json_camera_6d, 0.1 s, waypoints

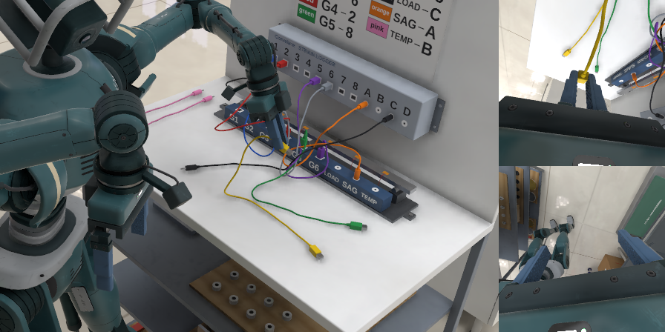R -173 118 1006, -8 82 56, -24 53 -81, 110. L 68 -54 1624, 27 88 39, 45 -47 76, 15. Base. Camera 1090, 8 -82 -56
{"right": {"position": [-0.173, 0.118, 1.006], "rotation": [0.966, 0.206, -0.155, -0.244, 0.531, -0.812], "gripper": 0.110}, "left": {"position": [0.068, -0.054, 1.624], "rotation": [-0.851, 0.034, 0.524, 0.449, -0.472, 0.759], "gripper": 0.015}, "base": [0.000, 0.000, 0.000]}

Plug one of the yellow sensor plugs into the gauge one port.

{"right": {"position": [-0.173, 0.118, 1.006], "rotation": [0.966, 0.206, -0.156, -0.244, 0.531, -0.812], "gripper": 0.110}, "left": {"position": [0.060, -0.065, 1.638], "rotation": [-0.921, 0.047, 0.387, 0.312, -0.506, 0.804], "gripper": 0.000}, "base": [0.000, 0.000, 0.000]}
